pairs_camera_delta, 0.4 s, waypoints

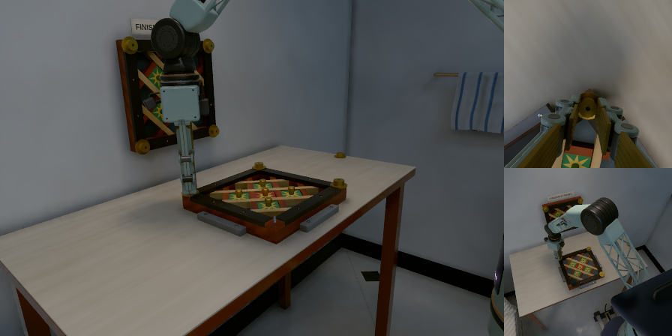R -157 37 888, 3 96 29, -11 -29 95, 25. Base. Camera 359, -3 -96 -29

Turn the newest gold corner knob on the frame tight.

position x=+0 y=-1 z=+0 rotation rx=+0.3 ry=+10.5 rz=+3.2 grip=+11 | base forward=+0 left=+0 turn_left=+0.0
